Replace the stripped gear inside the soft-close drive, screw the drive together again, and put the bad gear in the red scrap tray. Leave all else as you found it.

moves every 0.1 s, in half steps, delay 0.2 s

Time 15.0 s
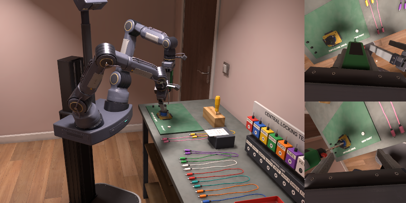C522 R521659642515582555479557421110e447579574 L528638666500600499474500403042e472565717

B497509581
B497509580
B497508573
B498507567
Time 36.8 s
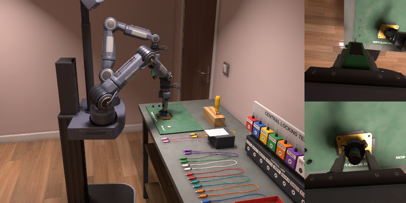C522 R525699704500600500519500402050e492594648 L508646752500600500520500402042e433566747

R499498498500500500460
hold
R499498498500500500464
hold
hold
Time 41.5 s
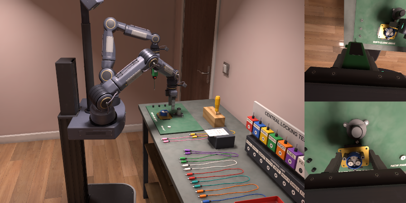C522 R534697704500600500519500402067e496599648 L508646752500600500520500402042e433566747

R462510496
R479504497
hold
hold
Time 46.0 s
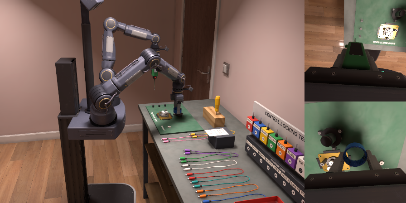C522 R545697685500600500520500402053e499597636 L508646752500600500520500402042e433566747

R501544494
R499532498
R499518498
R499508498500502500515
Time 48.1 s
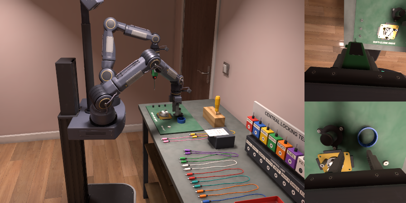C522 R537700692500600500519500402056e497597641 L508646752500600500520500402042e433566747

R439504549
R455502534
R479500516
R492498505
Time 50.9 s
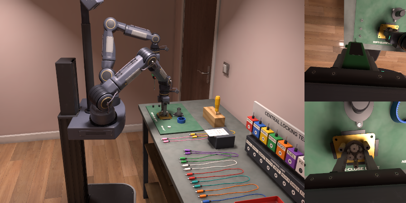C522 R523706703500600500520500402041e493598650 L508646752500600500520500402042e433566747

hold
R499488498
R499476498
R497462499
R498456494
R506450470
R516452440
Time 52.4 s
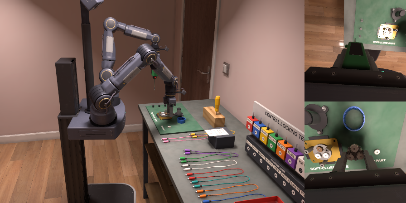C522 R532702676500600500520500402041e496592631 L509646752500600500520500402042e433566747

R499520498
R497510499502502499514
hold
hold
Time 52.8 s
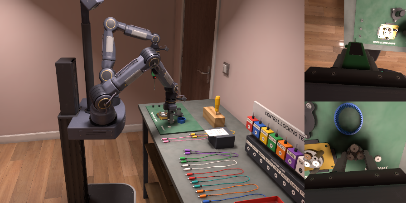C522 R532709675500600500520500402041e498595632 L508646752500600500520500402042e433566747

hold
hold
hold
R499484498
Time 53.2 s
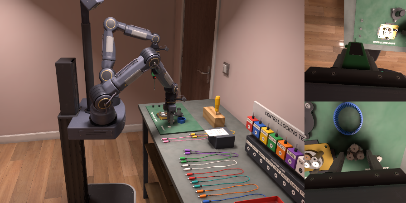C522 R532710675500600500519500402055e498594632 L508646752500600500520500402042e433566747

R498468501500500500467
R495456522
R492456546
R489470574
R484488594
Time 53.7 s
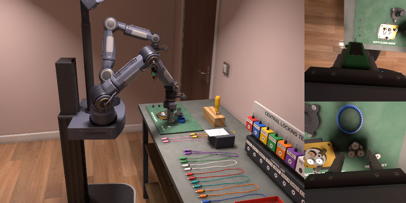C522 R532703678500600500519500402055e495592633 L508646752500600500520500402042e433566747

R485500598
R488500584
R489498564
R492498543
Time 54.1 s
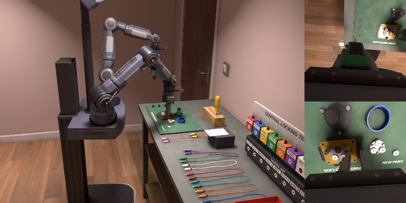C522 R529701696500600500519500402022e494596646 L508646752500600500520500402042e433566747

R495498522
hold
hold
hold
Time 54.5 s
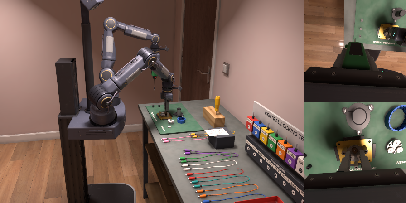C522 R528701705500600500519500402022e494598650 L508646752500600500520500402042e433566747

R498502497
R499508498
R499522498
R499532498
R498532497
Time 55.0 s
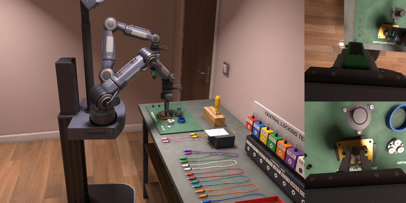C522 R528702705500600500519500402022e494598650 L508646752500600500520500402042e433566747

R498522497
R499510498
hold
hold
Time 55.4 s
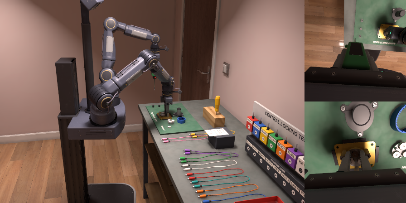C522 R528708705500600500519500402022e496601652 L508646752500600500520500402042e433566747

R498498497500498500477
hold
R498498497500500500500
hold
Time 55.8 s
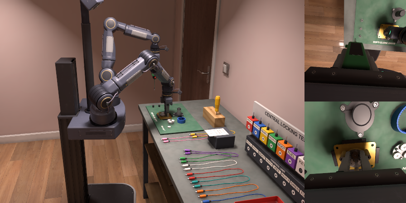C522 R528708705500600500520500402022e496601652 L508646752500600500520500402042e433566747

R497498499
hold
hold
hold
R499488498 L499496498500516500500
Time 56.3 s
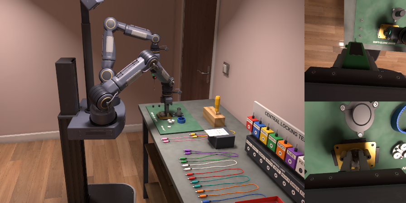C522 R528708705500600500520500402016e496601652 L508646752500600500520500402042e433566747

R499476498 L499496498500536500500
R499462498 L498496497500558500500
R498452494 L496496498502576499500
R506446472 L496496498502588499500
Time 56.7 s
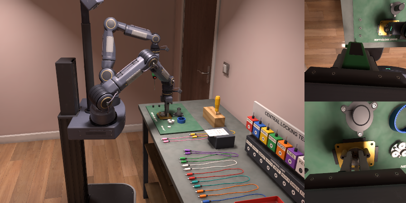C522 R528706705500600500520500402016e495600651 L509646752500600500503500400042e433566747

R515446445e498468449 L498496497500594500500
R523464418e505472435 L498498497500596500500
R529486405e509480432 L499498498500598500500
R532498396e509486432 L497496499502600499500
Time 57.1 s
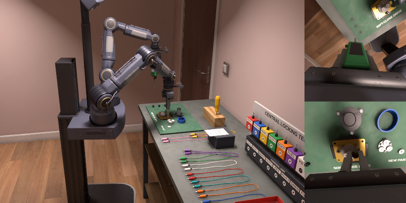C522 R530695698500600500520500402016e493594645 L508646752500600500444500417042e433566747

R533500393e506488432 L498496497502600499500
R531498394e505490435 L498496497502598499500
R530502395e505494437 L497496499500600500500
R527522406e511506447 L497496499501600502500
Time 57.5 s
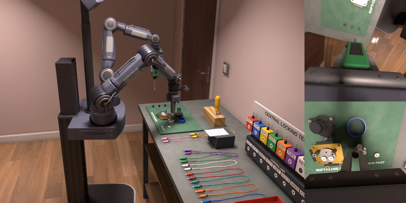C522 R537695677500600500520500402016e495590631 L509646752501600500404501472042e433566747

R524544423e518520462 L496496498500600500500
R513560454e525530486 L498496497500598500500
R504562481e524532504 L499496498500596500500
R498554497499500498500e522530512 L499496498502594499500
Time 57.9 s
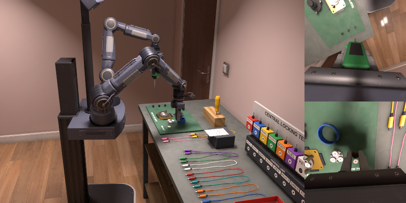C522 R543702659500600500520501402016e498593619 L508646752500600500412500548042e433566747

R499538498 L497498499502582499500
R497522499 L496496498500562500500
R499508498500500500520 L497496499500542500500
L499496498500522500500
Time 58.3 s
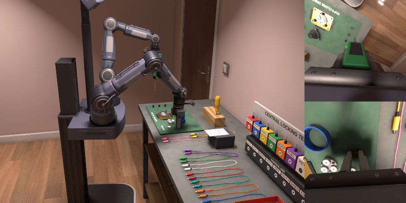C522 R543711658500600500520500402016e501597621 L508646752500600500452500588042e433566747

hold
hold
hold
hold
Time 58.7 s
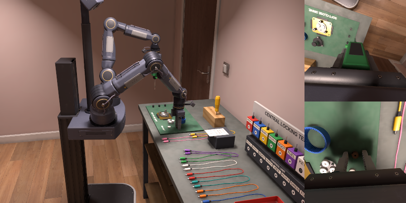C522 R543711658500600500520500402036e502598621 L509646752500600500461500592042e433566747

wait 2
R497488499
R494476499
R481466500
R464466500
R448480500
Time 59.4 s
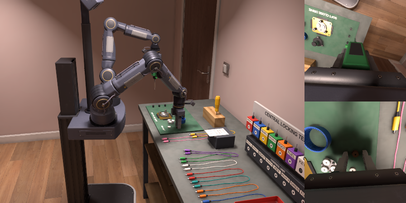C522 R543708659500600500520500402036e500595620 L509646752500600500461500592042e433566747

R441496500
R450504499
R464502500
R483500499
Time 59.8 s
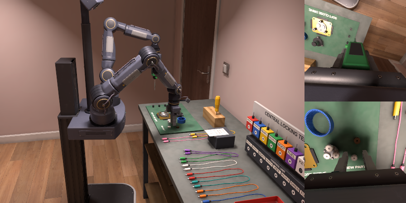C522 R534705659500600500520500402036e496590620 L509646752500600500461500592042e433566747

hold
hold
R497510499
R497520499
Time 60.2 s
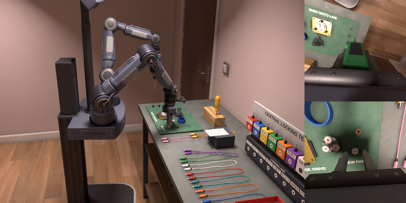C522 R530706659500600500520500402036e494588621 L509646752500600500461500592042e433566747

R498526497
R499522498
R499514498
hold
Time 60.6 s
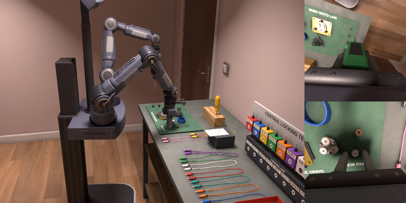C522 R530710659500600500520500402036e496591622 L509646752500600500461500592042e433566747

hold
R497498499502500499464
hold
hold
hold
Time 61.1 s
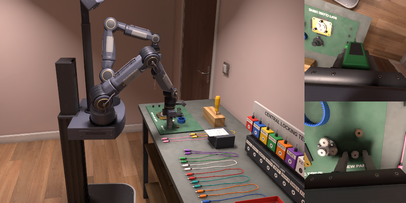C522 R530711659500600500520500402036e497591622 L509646752500600500461500592042e433566747

hold
hold
hold
hold
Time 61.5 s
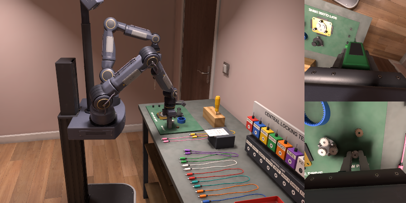C522 R530711659500600500520500402016e497591622 L509646752500600500461500592042e433566747

R499492498
R497480499
R497454507
R496434519
R498434552
R496448586
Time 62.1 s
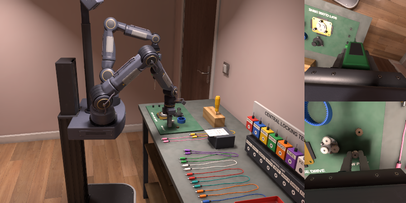C522 R529707660500600500520500402016e495589621 L509646752500600500461500592042e433566747

R496472608
R494488616
R494498616
R494502616
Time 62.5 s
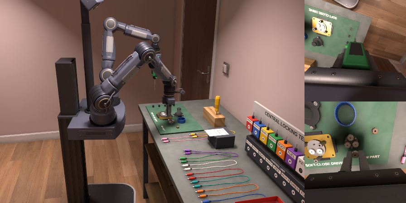C522 R529696678500600500520500402016e492588632 L509646752500600500461500592042e433566747

R495514603e511544572
R497528583e513548561
R497538547
R498538516
